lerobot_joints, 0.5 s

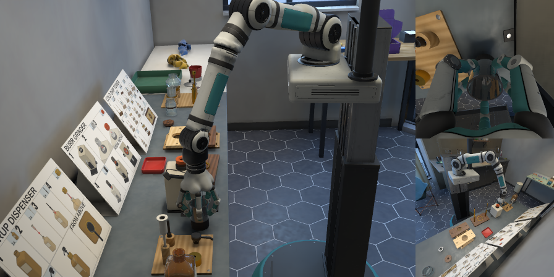R joints -48 65 86 0 29 -162, 442 421 63, 0 0 -100, -87 -50 0, 52, tips 0 -33 146, 33 -11 146, 20 28 146, -20 27 146, -32 -10 146. Torso joints 889. Base. Camera 213 1560 864, 15 -89 -43, -99 -14 -4
{"j1.pos": -47.6, "j2.pos": 65.0, "j3.pos": 86.1, "j4.pos": 0.4, "j5.pos": 29.0, "j6.pos": -162.5, "grip.pos": 33, "thumb_x.pos": 0.0, "thumb_y.pos": -33.5, "thumb_z.pos": 146.2, "index_x.pos": 33.1, "index_y.pos": -10.9, "index_z.pos": 146.3, "middle_x.pos": 20.2, "middle_y.pos": 27.6, "middle_z.pos": 145.9, "ring_x.pos": -20.1, "ring_y.pos": 27.5, "ring_z.pos": 146.0, "little_x.pos": -32.1, "little_y.pos": -10.4, "little_z.pos": 146.1, "t1.pos": 889.5, "forward.pos": 0.0, "left.pos": 0.0, "turn_left.pos": 0.0}

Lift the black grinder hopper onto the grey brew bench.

{"j1.pos": -47.6, "j2.pos": 65.6, "j3.pos": 85.7, "j4.pos": 0.4, "j5.pos": 28.7, "j6.pos": -162.5, "grip.pos": 34, "thumb_x.pos": 0.0, "thumb_y.pos": -34.7, "thumb_z.pos": 146.3, "index_x.pos": 34.1, "index_y.pos": -10.9, "index_z.pos": 146.4, "middle_x.pos": 20.9, "middle_y.pos": 28.5, "middle_z.pos": 146.1, "ring_x.pos": -20.6, "ring_y.pos": 28.7, "ring_z.pos": 146.3, "little_x.pos": -33.5, "little_y.pos": -10.8, "little_z.pos": 146.5, "t1.pos": 889.4, "forward.pos": 0.1, "left.pos": 0.0, "turn_left.pos": 0.0}
